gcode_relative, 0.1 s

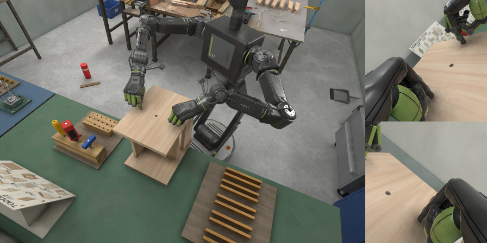R 647 25 1119, 25 33 -91, 71 58 40, 0, tips 21 44 80, 19 40 121, 6 44 75, -10 40 66, -22 39 60. L 582 177 1118, 33 -21 -92, -87 32 -38, 0, tips 21 -44 80, 18 -44 123, 6 -44 74, -10 -40 67, -22 -39 59. Base. Camera 941 582 1778, -46 -45 -77, -74 67 6

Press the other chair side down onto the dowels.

T1 G91 G1 X-0.8 Y0.0 Z0.5
T2 G91 G1 X-0.8 Y0.0 Z0.4
